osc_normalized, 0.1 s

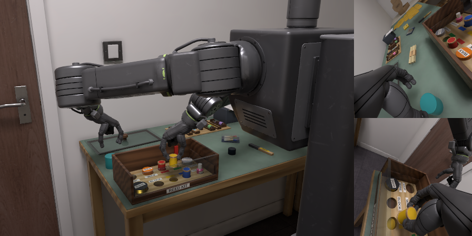R 346 160 97, 0 0 -100, 61 79 0, 19, tips 13 24 104, 20 55 105, 6 56 105, -8 35 47, -18 35 43. L 566 292 89, -1 5 -100, -26 96 5, 53, tips 13 -6 104, 20 -72 105, 6 -72 105, -8 -33 56, -18 -33 49. Base. Camera -422 567 500, 84 -46 -31, -48 -88 0

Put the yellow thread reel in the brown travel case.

[-0.001, -0.003, -0.054, 0.000, 0.000, 0.000, 0.88, 0.000, 0.000, 0.000, 0.000, 0.000, 0.000, 0.000, 0.000, 0.000, 0.000, 0.000, 0.000, 0.000, 0.000, 0.000, 0.000, 0.000, 0.000, 0.000, 0.000, 0.000, -0.31, 0.000, 0.000, 0.000, 0.000, 0.000, 0.000, 0.000, 0.000, 0.000, 0.000, 0.000, 0.000, 0.000, 0.000, 0.000, 0.000, 0.000, 0.000]
